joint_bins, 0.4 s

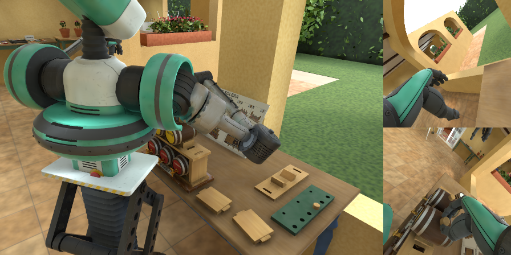R joints 27 51 -28 133 65 -77 -1, 370 -112 280, 2 0 -100, 55 83 1, 16, tips 15 29 124, 23 60 126, 6 62 125, -10 43 56, -22 42 51. L joints 57 57 -32 106 36 -73 33, 601 327 460, 42 14 -90, -90 -5 -43, 81, tips 15 1 125, 21 -95 126, 4 -95 126, -13 -95 122, -27 -95 107. Torso joints 348. Base. Camera -546 -429 712, 86 25 -44, 29 -96 2

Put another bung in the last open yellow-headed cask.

125 128 127 127 125 131 127 5 128 128 128 128 128 128 128 128 128 128 128 128 128 128 128 128 128 128 128 128 128 128 215 128 128 128 128 128 128 128 128 128 128 128 128 128 128 128 128 128 128 128
